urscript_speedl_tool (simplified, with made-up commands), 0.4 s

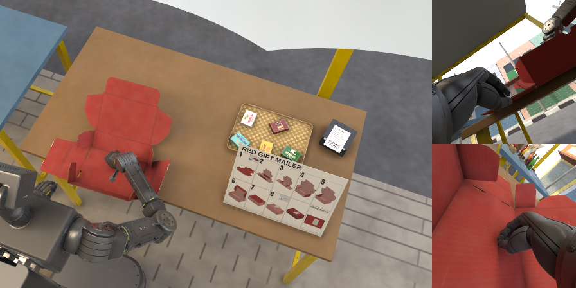R -361 1719 757, 0 100 1, -75 -1 66, 0, tips 12 37 103, 18 44 104, 4 45 104, -11 47 102, -23 49 92. L -601 1732 671, 49 30 82, -6 95 -31, 3, tips 13 -32 104, 17 -46 105, 3 -47 106, -10 -47 102, -23 -49 91. Base. Camera 2533, 4 89 45, 100 -4 0

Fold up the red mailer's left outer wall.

right: speedl(in_tool([0.000, 0.000, 0.000, 0.00, 0.00, 0.00]), a=5)
right: rq_move(255)
right: set_thumb([0.000, -0.002, 0.001])
right: set_index([0.000, 0.000, -0.002])
right: set_middle([0.000, 0.000, 0.000])
right: set_ring([0.000, 0.000, 0.000])
right: set_little([0.000, 0.000, 0.000])
left: speedl(in_tool([-0.002, 0.008, 0.005, 0.01, -0.01, 0.00]), a=5)
left: rq_move(246)
left: set_thumb([0.000, 0.000, 0.000])
left: set_index([0.000, 0.000, 0.000])
left: set_middle([0.000, 0.000, 0.000])
left: set_ring([0.000, 0.000, 0.000])
left: set_little([0.000, 0.000, 0.000])
set_base([0.000, 0.000, 0.000])
